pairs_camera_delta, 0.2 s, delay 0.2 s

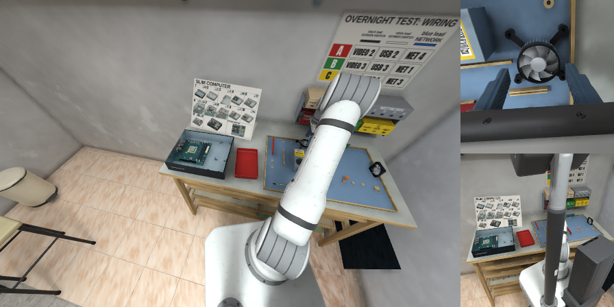R 440 -79 865, 0 65 76, 23 -74 63, 68. Base. Camera 1536, 0 -65 -76

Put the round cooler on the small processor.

position x=-2 y=+17 z=+24 rotation rx=-0.1 ry=+0.0 rz=+0.0 | base forward=+0 left=+0 turn_left=+0.0
